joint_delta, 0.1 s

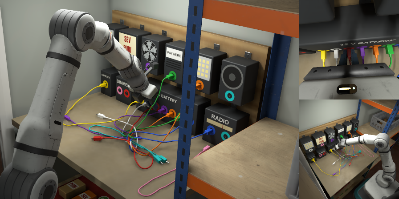R joints -21 26 101 -31 23 45, 681 189 60, 57 0 -82, 1 -100 0, 11. Torso joints 341. Camera -288 -744 667, 65 64 -40, 71 -70 4

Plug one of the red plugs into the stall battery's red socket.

R499497507487493514514
